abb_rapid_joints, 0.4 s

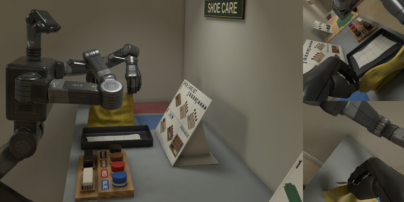R joints 90 10 -67 120 82 -76 21, 274 117 190, 0 3 -100, 3 100 3, 1, tips 15 40 124, 21 55 126, 4 55 125, -13 50 122, -27 52 109. L joints 88 42 -64 95 110 -81 -36, 469 118 189, 0 -2 -100, 0 100 -2, 0, tips 15 -40 125, 21 -56 125, 4 -56 125, -12 -50 122, -27 -52 109. Torso joints 236. Base. Camera 328 -1640 602, 14 96 -25, 99 -14 0
T_ROB_R: MoveAbsJ [89.5,10.5,-66.9,120.5,82.5,-75.6,20.8], vmax, fine, tool0;
T_ROB_R: g_MoveTo 0.5;
T_ROB_R: Set_thumb [14.9,39.7,124.4];
T_ROB_R: Set_index [21.4,55.1,125.8];
T_ROB_R: Set_middle [3.8,55.5,124.7];
T_ROB_R: Set_ring [-12.9,49.9,122.0];
T_ROB_R: Set_little [-27.4,51.6,109.3];
T_ROB_L: MoveAbsJ [88.2,42.5,-63.5,95.3,109.7,-81.3,-36.1], vmax, fine, tool0;
T_ROB_L: g_MoveTo 0.5;
T_ROB_L: Set_thumb [15.0,-40.3,124.5];
T_ROB_L: Set_index [21.2,-55.8,125.5];
T_ROB_L: Set_middle [4.3,-55.7,124.9];
T_ROB_L: Set_ring [-12.4,-50.0,121.7];
T_ROB_L: Set_little [-27.2,-51.6,109.5];
Set_torso [236.5];
Set_base [0.0,0.0,0.0];

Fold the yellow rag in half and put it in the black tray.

T_ROB_R: MoveAbsJ [87.1,6.6,-71.3,117.9,76.7,-73.1,21.4], vmax, fine, tool0;
T_ROB_R: g_MoveTo 0.0;
T_ROB_R: Set_thumb [14.6,41.1,123.7];
T_ROB_R: Set_index [21.3,54.0,125.4];
T_ROB_R: Set_ring [-12.8,50.4,121.9];
T_ROB_R: Set_little [-27.3,51.5,109.3];
T_ROB_L: MoveAbsJ [84.0,46.7,-63.1,96.3,109.4,-80.3,-40.8], vmax, fine, tool0;
T_ROB_L: g_MoveTo 0.4;
T_ROB_L: Set_thumb [15.2,-41.5,124.0];
T_ROB_L: Set_index [21.1,-54.8,125.1];
T_ROB_L: Set_middle [4.4,-54.8,124.8];
T_ROB_L: Set_ring [-12.4,-49.9,121.7];
T_ROB_L: Set_little [-27.1,-51.6,109.5];
